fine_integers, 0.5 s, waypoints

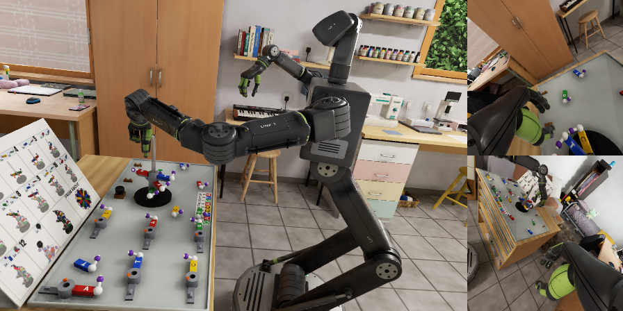R 359 -334 308, 0 0 -100, 71 70 0, 32, tips 15 23 124, 24 70 126, 6 70 125, -10 40 66, -21 39 60. L 621 171 143, -3 0 -100, -47 88 1, 32, tips 15 -23 124, 23 -70 125, 6 -70 125, -10 -41 63, -21 -39 58. Base. Camera 155 1055 547, 16 -91 -37, -97 -22 11
35888,-33361,30778,-12076,-28977,62,3157,1465,2347,12410,2387,6986,12561,607,7021,12495,-955,4022,6581,-2138,3911,5957,62113,17077,14271,7508,-30209,-88,3182,1459,-2325,12405,2312,-6997,12513,625,-7018,12529,-982,-4142,6320,-2131,-3912,5839,0,0,0

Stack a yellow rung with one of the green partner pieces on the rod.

35884,-33388,30767,-12079,-28983,64,3191,1458,2342,12413,2393,7072,12573,605,7017,12491,-959,4032,6536,-2108,3925,5924,61381,6683,9857,18111,-25566,-44,3131,1455,-2388,12409,2412,-6997,12513,624,-7024,12526,-979,-4052,6541,-2136,-3922,5995,6,-2,-1
